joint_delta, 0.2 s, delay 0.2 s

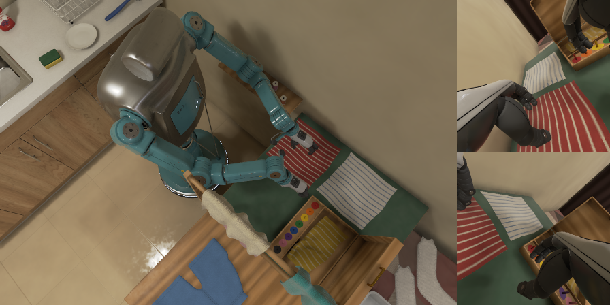R joints 57 2 -35 57 10 -71 32, 655 -102 903, -4 0 -100, 100 -4 -4, 52, tips 15 13 124, 21 81 125, 4 81 125. L joints 54 10 -52 73 11 -71 49, 626 78 902, 9 1 -100, -100 -4 -9, 55, tips 15 -12 124, 21 -81 125, 4 -82 125. Torso joints 345. Base. Camera 609 -483 2226, -19 30 -94, 91 41 -6

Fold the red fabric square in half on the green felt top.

R494486493496484501519503t501498500i500502500m500501500 L501514507487524522472502t500502500i500498500m501498500 B500500500
